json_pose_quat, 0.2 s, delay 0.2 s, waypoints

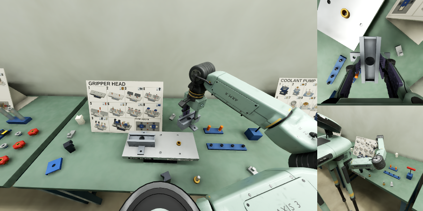R 618 -148 128, 0 0 -100, 84 54 0, 44. Base. Head 1 41. Camera 241 2 538, 76 2 -65, 2 -100 0
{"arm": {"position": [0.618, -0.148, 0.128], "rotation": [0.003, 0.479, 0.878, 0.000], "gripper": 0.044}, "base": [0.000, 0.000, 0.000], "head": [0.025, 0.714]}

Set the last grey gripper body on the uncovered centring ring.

{"arm": {"position": [0.587, -0.132, 0.135], "rotation": [0.001, 0.542, 0.840, -0.001], "gripper": 0.034}, "base": [0.000, 0.001, 0.000]}
